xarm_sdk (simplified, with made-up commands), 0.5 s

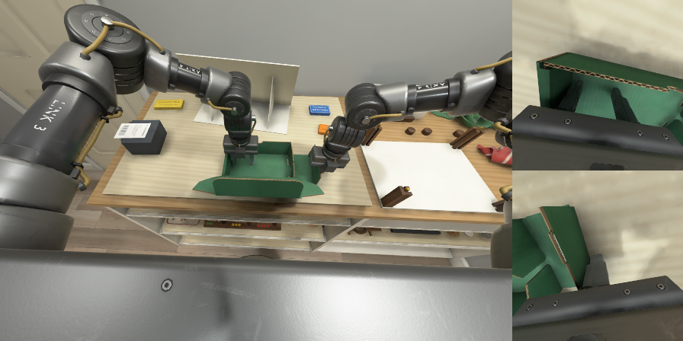R 467 -205 25, 0 9 -100, 0 -100 -9, 0. L 508 66 27, 0 0 -100, 0 -100 0, 53. Base. Head 2 57. Camera 116 2 579, 54 2 -84, 4 -100 0
right.set_servo_cartesian([466.8, -205.2, 25.2, -175.1, 0.0, -0.1])
right.set_gripper_position(0)
left.set_servo_cartesian([508.0, 65.9, 26.8, -180.0, -0.1, -0.2])
left.set_gripper_position(407)
base.move(0.0, 0.0, 0.0)
head.move(2.1, 57.5)

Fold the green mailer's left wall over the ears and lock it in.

right.set_servo_cartesian([470.4, -196.3, 43.2, -177.7, 2.9, -0.1])
right.set_gripper_position(116)
left.set_servo_cartesian([509.2, 64.3, 15.6, -180.3, 0.1, -0.1])
left.set_gripper_position(406)
